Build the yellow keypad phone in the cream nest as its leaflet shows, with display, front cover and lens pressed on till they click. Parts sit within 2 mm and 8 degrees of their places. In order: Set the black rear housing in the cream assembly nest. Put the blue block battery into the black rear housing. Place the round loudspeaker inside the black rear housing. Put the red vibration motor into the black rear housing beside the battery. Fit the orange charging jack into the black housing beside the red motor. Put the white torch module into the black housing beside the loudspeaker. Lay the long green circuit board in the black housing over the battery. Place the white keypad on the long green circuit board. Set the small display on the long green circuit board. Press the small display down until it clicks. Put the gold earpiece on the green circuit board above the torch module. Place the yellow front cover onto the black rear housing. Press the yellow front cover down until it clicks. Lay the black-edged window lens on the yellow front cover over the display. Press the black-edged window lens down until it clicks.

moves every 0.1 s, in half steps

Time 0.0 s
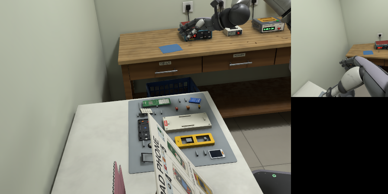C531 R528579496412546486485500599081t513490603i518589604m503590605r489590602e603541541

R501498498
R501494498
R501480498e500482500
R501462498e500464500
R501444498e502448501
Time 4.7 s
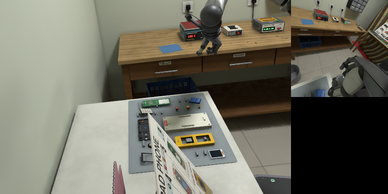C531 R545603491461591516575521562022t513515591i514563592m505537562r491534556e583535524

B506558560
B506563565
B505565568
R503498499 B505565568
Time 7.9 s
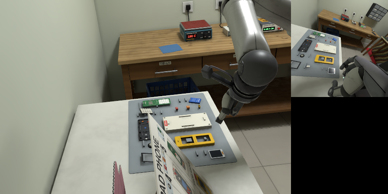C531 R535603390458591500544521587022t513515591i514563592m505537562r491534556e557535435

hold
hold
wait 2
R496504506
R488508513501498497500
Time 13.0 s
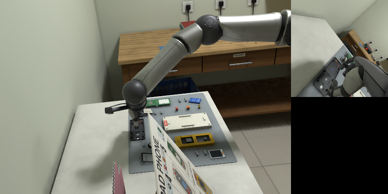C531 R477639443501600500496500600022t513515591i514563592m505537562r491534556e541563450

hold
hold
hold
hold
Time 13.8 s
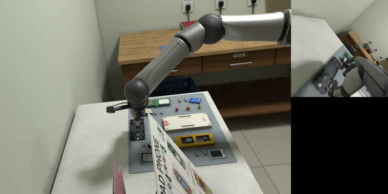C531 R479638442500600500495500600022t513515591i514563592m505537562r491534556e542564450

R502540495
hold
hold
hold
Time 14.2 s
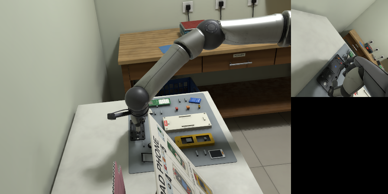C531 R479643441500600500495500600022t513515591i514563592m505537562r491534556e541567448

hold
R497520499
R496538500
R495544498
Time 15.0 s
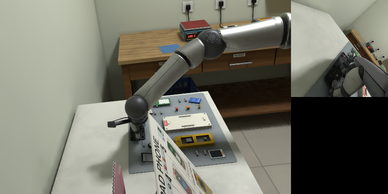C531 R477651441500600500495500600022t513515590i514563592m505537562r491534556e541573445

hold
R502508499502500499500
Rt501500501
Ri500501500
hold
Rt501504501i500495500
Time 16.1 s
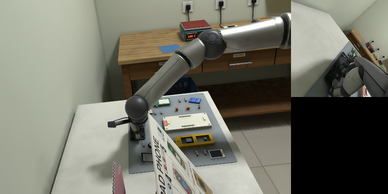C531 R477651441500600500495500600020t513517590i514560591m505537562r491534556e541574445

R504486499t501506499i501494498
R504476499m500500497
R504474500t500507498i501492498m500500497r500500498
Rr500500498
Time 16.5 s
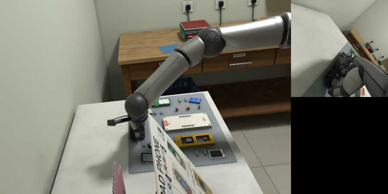C531 R478648442500600500496500600019t514517591i514560592m505537558r491534553e541571446

R502490499m500500497r500500498
hold
Rm500500498r500500498
Rm500500498
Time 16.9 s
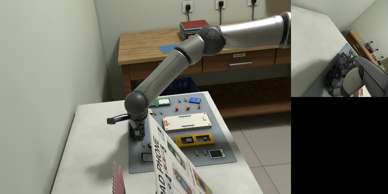C531 R477647442500600500495500600019t514517591i514560592m505537555r491534551e541571446

R504496499
R504486499m500501498r500501498
R509476501500502500500
R520466503500514500500
R535464508500530500500
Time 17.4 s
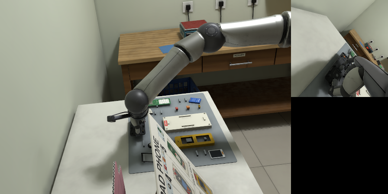C531 R478645442500600500497500600020t514517591i514560592m505538553r491535548e541568448

R547470510500548500500r500501499
R554476513502562499500
R557484514502568499500
R559490514502572499500
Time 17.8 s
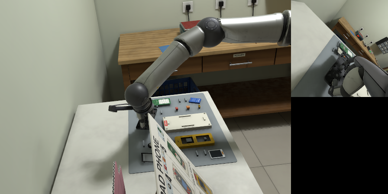C531 R486641444500600501527499596020t514517591i514560592m505538553r491536547e542566451

R559494514500572500500
R561496515500572500500
R561498515502572499500
R561498515502572499500
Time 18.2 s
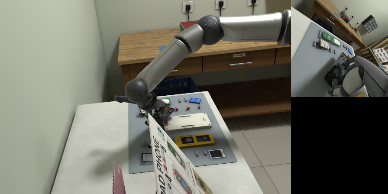C531 R496640446500600501563499578020t514517591i514560592m505538553r491536547e542566456

R559498514502572499500
R559498514500572500500
R560500516500572500500
R560502516500572500500
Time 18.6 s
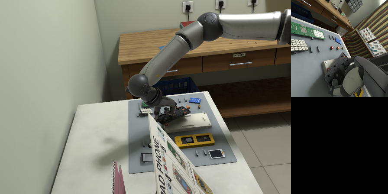C531 R505640448500600501589499546020t514517591i514560592m505538553r491536547e545565464

R559506514500568500500
R552510512500562500500
R540514508500546500500
R527514504502530499500
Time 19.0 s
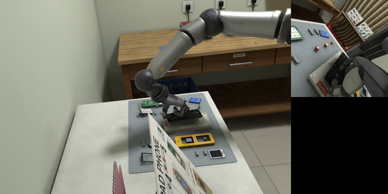C531 R513642451500600501599500513020t514517591i514560592m505538553r491536547e548565474

R516510502502516499500
hold
R504502499
hold
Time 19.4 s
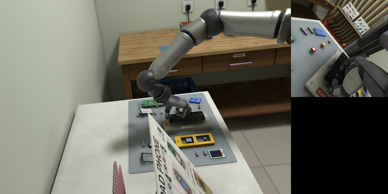C531 R515643451501600502600499506020t514517591i514560592m505538553r491536547e549565475

hold
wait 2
R502504499
R502512499503500501500
R501514497505500502500
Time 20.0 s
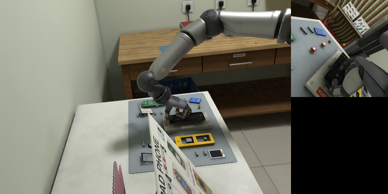C531 R515644451500600502600499506020t514517591i514560592m505538553r491536547e549566475

R501512497
R502510499
R502508499500500500500
R502506499
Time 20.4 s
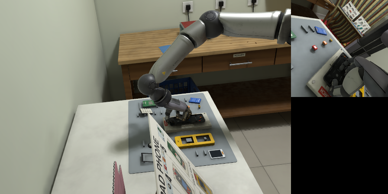C531 R515646451500600504600500506020t514517591i514560592m505538553r491536547e548567474

hold
hold
R502502499
R500500500
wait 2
R500502500
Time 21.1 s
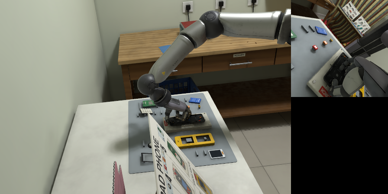C531 R515646451500600504600500506020t514517591i514560592m505538553r491536547e548567474

R502504499
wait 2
R502502499t499507498
hold
R500502500
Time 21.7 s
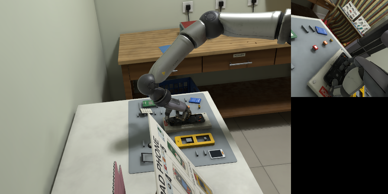C531 R515647451500600504600500506020t514517591i514560592m505538553r491536547e548567474

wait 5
R502500499
hold
hold
Rt500504499i501496499
Rt500501500i500499500
Rt500498500i500502500
hold
hold
hold
R500498500
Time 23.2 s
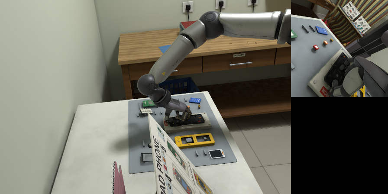C531 R515647451500600504600500506021t513516591i514562592m505538553r491536547e548567474

R500490500t500499500
R501476497t500498500
R502458493t500499500i500501500m500500501r500499501
R503454492t501501500m500499504r500499504
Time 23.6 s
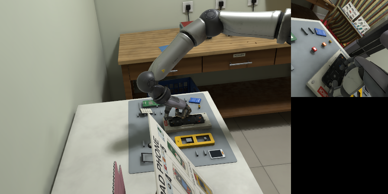C531 R515643451500600504600500506023t513515591i514563592m505538553r491535547e549566474

R504466494m500500505r500498505
Rm500500505r500498505
Ri500499499m500500505r500499505
Rm500499504
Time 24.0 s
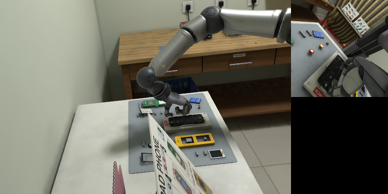C531 R515640451500600504600500506022t514516591i514563592m505538559r492533553e549564475

Rm500499503
R501496497t500498500i500502500
R502490499501498502500
R503486503501492502500
R515486516501482504500
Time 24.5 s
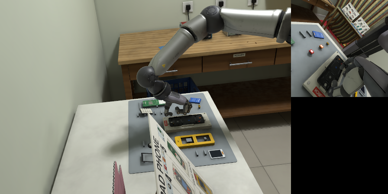C531 R515640451500600504600500506023t514515591i514564591m505537562r491533555e550563476

R527490532503472507500
R540496553506456510500
R553498570510444513500
R562498583512430515500
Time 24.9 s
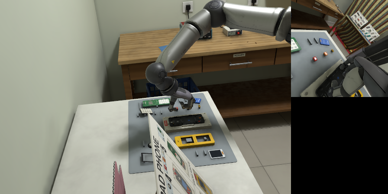C531 R520638458493600506596505528024t514514591i514564591m505537562r491534555e554560483

R570498591515422516500
R574498596519418516500
R574500596521418515500
R569504589523422515500
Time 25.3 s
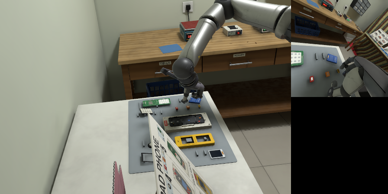C531 R531638474481598510574508567024t514514591i514564591m505537562r491534555e569559498

R561508581522430513500
R545514566521442511500
R531520552518456508500
R516524535513470506500
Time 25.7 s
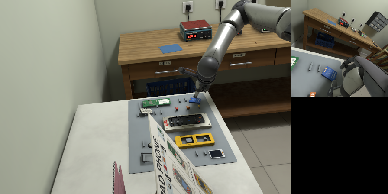C531 R539640486471595511545503589024t514514591i514564591m505537562r491534555e588570509

R504522522510482503500
R500516511
hold
hold
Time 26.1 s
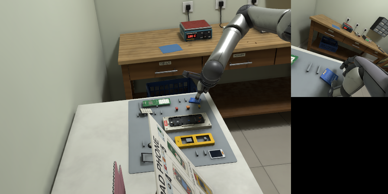C531 R540643489469594513538500592024t514514591i514564591m505537562r491534555e591573510

R499500498501500502500
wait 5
R499498498
hold
hold
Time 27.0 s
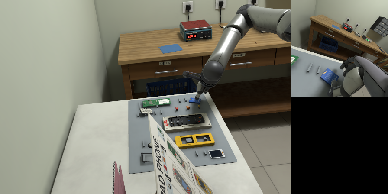C531 R540643489468594513538500592024t514514591i514564591m505537562r491534555e591573510

R491516499
R484532502
R482540503
R486534503
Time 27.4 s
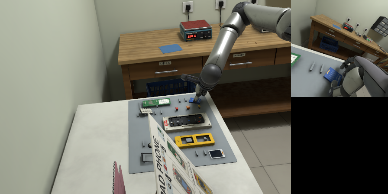C531 R538647490468594513538500592024t514514591i514564591m505537562r491533555e586569508

R494520500
hold
R499502498
hold
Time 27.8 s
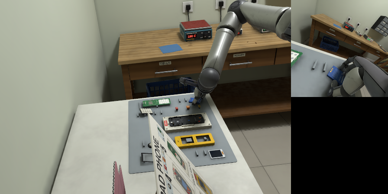C531 R537650490468594513538500592024t514514591i514564591m505537562r491534555e582567507

hold
hold
Rt500505500i500495500
hold
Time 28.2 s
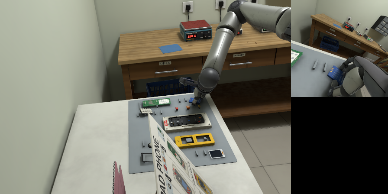C531 R537650490468594513538500592021t514516591i514562591m505537562r491534555e582567507

Ri500495500
Ri500495500
Rt500499499i500498499
Rt500501499i501496499m500500498r500500498
R501496497t500502499m500500497
R501490497t500505499i500496499r500500497
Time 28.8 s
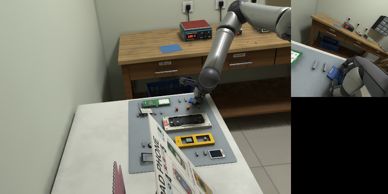C531 R537650490468594513538500592018t514517591i514559592m505537560r491534553e582567507

R500482500t500503499i500497499m500500497
R500476500t500502499r500500498
R502476499m500500498r500501498
R501484497
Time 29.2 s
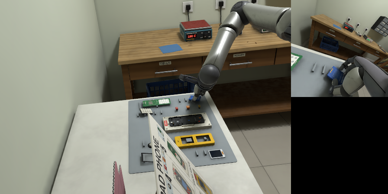C531 R537647490468594513538500592018t514518591i514560592m505537557r491534551e585569508

hold
hold
hold
R500488496
R499476492499504498500
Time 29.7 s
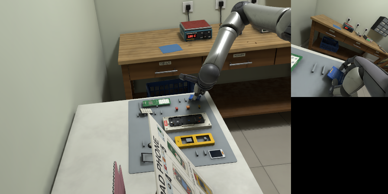C531 R537646490468594513538500592018t514518591i514560592m505537557r491535550e586569508

R495468481494520496500
R491468471487536494500
R489474466483554494500
R488480464479564491500
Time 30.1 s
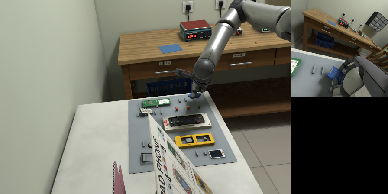C531 R536642487472595513549503587018t514518591i514560592m505537557r491535550e582565506

R488486464479568491500
R487490462481570490500
R489492461483572489500
R489494461483572489500t500502499i501495498
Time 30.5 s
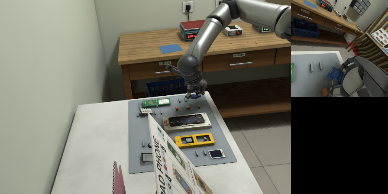C531 R534640481482598511581508558018t514518591i514560592m505537557r491535550e573560501

R489496461485572489500t500503499m500500499r500501499e467502476
R488498464487572488500m500501498r500501498e472502479
R488498464489572487500t500504499i501494498m500500498e472506479
R488498464491572488500m500500498r500501498
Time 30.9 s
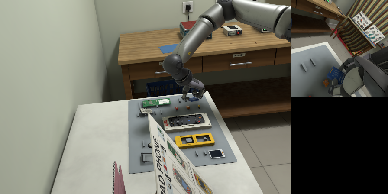C531 R533639476491599509597506525018t514518591i514559592m505537556r491535549e568560497

R490498463493572488500m500500498
R490498463496572489500
R490498463496574489500i500495498m500501499
R488498464498574488500t499503499i500496499
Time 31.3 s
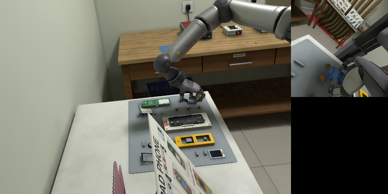C531 R531639469502600506598499479018t514518591i514559592m505537553r491536548e564561494

R488498464499574487500t499502499i500497499m500500501r500499501
R489498466502572484500m500499503r500499502
R490498463505572485500
R490500463505572485500r500499502
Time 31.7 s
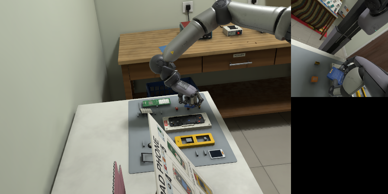C531 R529639464513599504581492441018t514518591i514560592m505537556r491535549e563562493

R490500463508572486500
R489502466509572486500
R489504466511572485500
R491506465513570484500
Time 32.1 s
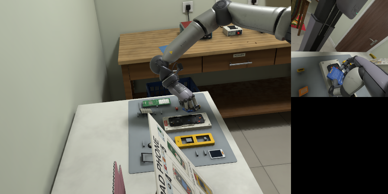C531 R527640458522598502550490414018t514518591i514560592m505537556r491535550e564563494

R491508465515570483500
R491510467515566483500
R492514473512556487500
R495516481509540490500
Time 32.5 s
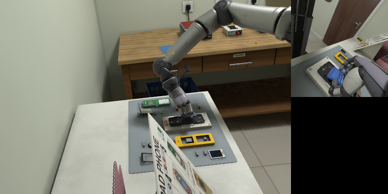C531 R526641453531595500518494402018t514518591i514560592m505537556r491535550e565563495

R498514488507524495500
hold
hold
hold
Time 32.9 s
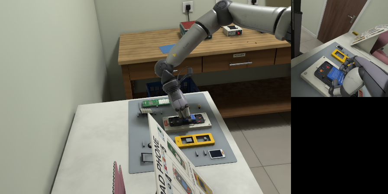C531 R525644451534594499504498400018t514518591i514560592m505537556r491535550e565564495

hold
R500502500500502496500
R498506501502502493500
R497508499
R499508498
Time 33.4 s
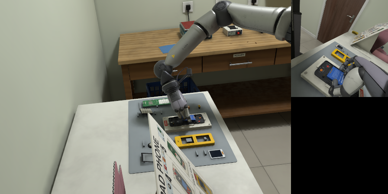C531 R525644452536593499503498400018t514518591i514560592m505537556r491535550e564564494

R501506497
R503504497502500499500
hold
R505500496
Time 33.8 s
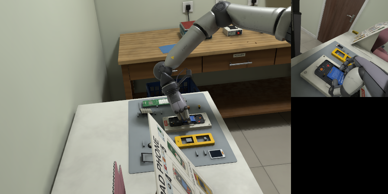C531 R525645451537593500503498400018t514518591i514560592m505537556r491535550e563564494

hold
R506500498
hold
hold
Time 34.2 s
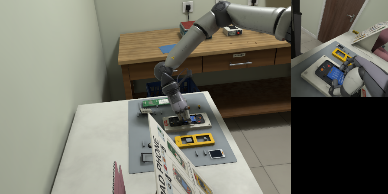C531 R526646451537593500503499400018t513518591i514560592m505537556r491535550e563564494

R503498497
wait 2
R499498498i500498499m500500501
Rt500501500i500499500
R497494499t500499500i500501500m500500499
